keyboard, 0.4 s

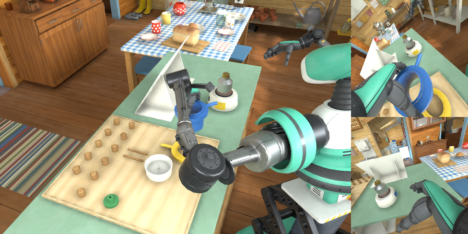R 506 656 1274, -57 65 -50, -68 -4 73, 96, tips 15 -12 123, 21 106 124, 4 106 125, -13 107 122, -28 104 102. L 63 657 854, 4 100 -3, -33 -2 -94, 96, tips 16 24 117, 21 -117 117, 4 -117 120, -13 -113 119, -28 -108 100. Base. Camera 858, 0 63 78, 100 0 0

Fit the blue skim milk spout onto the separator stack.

L> d48 r19 w82 k1 q12
